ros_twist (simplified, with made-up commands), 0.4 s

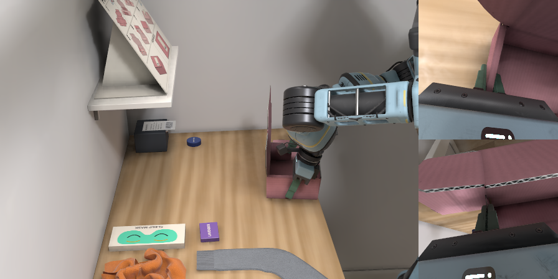R 479 -243 825, 52 17 -84, -31 95 0, 2. L 422 -15 800, 37 9 -92, 22 -97 0, 9. Base. Camera 79 1449 1716, 34 -83 -44, -93 -35 -5

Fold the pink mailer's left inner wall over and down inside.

right_twist: {linear: {x: -0.001, y: 0.002, z: 0.000}, angular: {x: 0.02, y: 0.01, z: 0.01}}
right_gripper: {position: 0.046}
left_twist: {linear: {x: -0.006, y: 0.008, z: 0.029}, angular: {x: -0.02, y: 0.07, z: 0.02}}
left_gripper: {position: 0.000}
cmd_vel: {linear: {x: 0.000, y: 0.000}, angular: {z: 0.000}}
